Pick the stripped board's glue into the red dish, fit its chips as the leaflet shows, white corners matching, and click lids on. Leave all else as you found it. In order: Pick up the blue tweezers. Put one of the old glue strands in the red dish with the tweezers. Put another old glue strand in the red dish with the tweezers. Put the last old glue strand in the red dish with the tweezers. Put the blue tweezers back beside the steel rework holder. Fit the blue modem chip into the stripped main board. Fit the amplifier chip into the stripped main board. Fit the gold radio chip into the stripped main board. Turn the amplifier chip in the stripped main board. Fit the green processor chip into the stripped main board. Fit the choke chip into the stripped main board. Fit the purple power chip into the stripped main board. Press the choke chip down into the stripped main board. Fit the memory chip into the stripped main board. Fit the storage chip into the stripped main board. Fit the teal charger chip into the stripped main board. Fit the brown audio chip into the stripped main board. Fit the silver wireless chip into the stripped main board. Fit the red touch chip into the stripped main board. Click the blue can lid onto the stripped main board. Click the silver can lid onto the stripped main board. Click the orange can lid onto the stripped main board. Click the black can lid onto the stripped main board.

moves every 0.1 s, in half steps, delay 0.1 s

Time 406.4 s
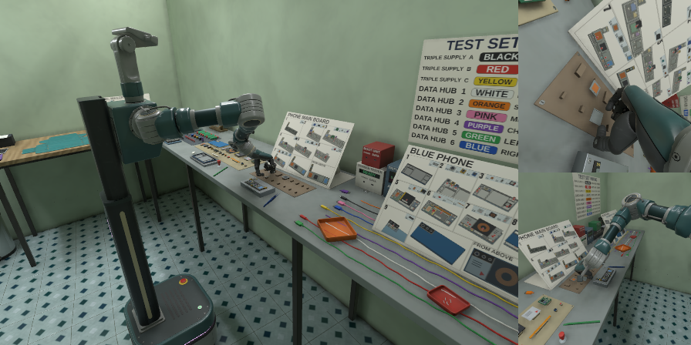C523 R503634559523592469588494548018t517524607i517570607m507544574r490540566l478539559e487545495

R494514509
R496514505
R497512502503498501500
R498508501
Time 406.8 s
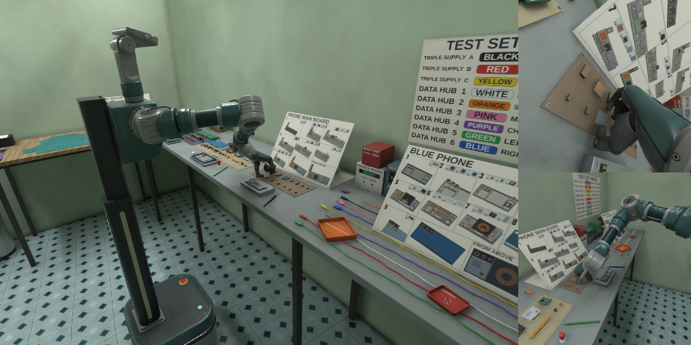C523 R502637561523592469588494548018t517524607i517570607m507544574r490540566l478539559e487547496

R497504499500500500500
R497500499
hold
hold
